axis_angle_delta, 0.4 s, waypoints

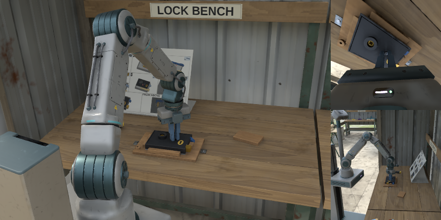R 556 69 50, -1 0 -100, 77 -64 -1, 9. Base. Camera -497 -519 754, 77 46 -44, 49 -87 -5

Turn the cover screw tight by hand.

position: 0.0 0.0 0.1; rotation: 0.00 0.00 1.00 30.2; gripper: 2.4
base: 0.0 0.0 0.0
